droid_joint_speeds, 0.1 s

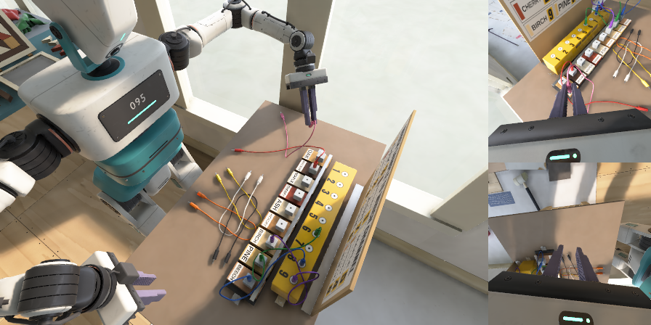R joints 91 76 -80 116 103 -87 -34, 400 -297 170, 7 25 -97, -96 26 0, 33. L joints 73 89 -74 104 112 -55 143, 486 377 159, 45 -45 -77, -70 -72 1, 12. Torso joints 341. Base. Camera 655 -271 788, -35 49 -80, 84 53 -4

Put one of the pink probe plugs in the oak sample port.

[0.00, 0.01, 0.00, 0.01, 0.00, 0.00, 0.00, 0.75, -0.39, -0.10, -0.24, 0.01, 0.73, 1.49, -0.60, 1.00, 0.000, 0.000, 0.000, 0.00]
